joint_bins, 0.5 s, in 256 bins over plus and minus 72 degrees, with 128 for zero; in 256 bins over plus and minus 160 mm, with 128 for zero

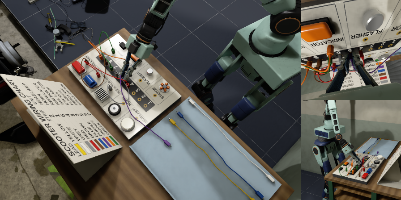R joints 45 48 8 109 94 29 -146, 567 -231 57, 64 19 -74, -29 96 0, 13. Torso joints 402. Base. Camera 729 269 945, -21 -35 -91, -87 50 1

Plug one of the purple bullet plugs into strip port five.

128 128 128 128 128 128 129 52 128 128 128 128
